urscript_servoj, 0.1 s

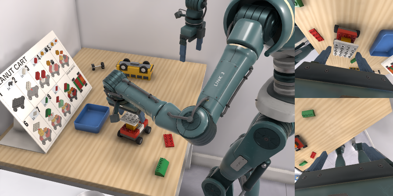R joints 121 -4 -134 107 -62 42 -94, 352 14 215, 0 0 -100, 0 -100 0, 110. L joints -3 52 -2 99 76 -84 106, 373 359 105, 7 -41 -91, 99 15 0, 77. Torso joints 467. Base. Camera -220 1039 840, 49 -64 -59, -79 -61 1
servoj([2.1194, -0.0774, -2.3362, 1.8723, -1.0841, 0.7275, -1.6399]) # right
rq_move(0) # right
servoj([-0.0538, 0.9157, -0.0368, 1.7311, 1.3241, -1.4578, 1.8538]) # left
rq_move(77) # left
set_torso([0.467])
set_base([0.000, 0.000, 0.0000])

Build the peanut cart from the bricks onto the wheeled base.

servoj([2.1188, -0.0781, -2.3373, 1.8728, -1.0853, 0.7258, -1.6388]) # right
servoj([-0.0545, 0.9329, -0.0190, 1.7588, 1.3414, -1.4775, 1.8765]) # left
rq_move(52) # left
set_base([0.000, 0.000, 0.0001])
